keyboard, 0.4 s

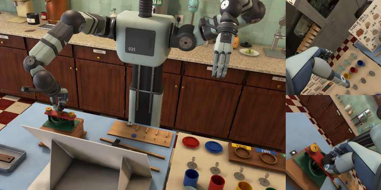R -320 595 884, 0 100 1, 18 -1 98, 30, tips 13 18 104, 20 61 105, 5 61 105, -8 34 53. L 261 331 762, 0 100 0, 25 0 97, 81, tips 13 10 103, 18 -89 104, 3 -89 105, -11 -90 102. Base. Camera 776, 3 51 86, 100 -6 0

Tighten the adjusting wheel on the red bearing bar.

R> f1 w1 e38 x15 thumb 0 1 0 index 0 -1 0 middle 0 -1 0 ring 0 0 -2 L> a1
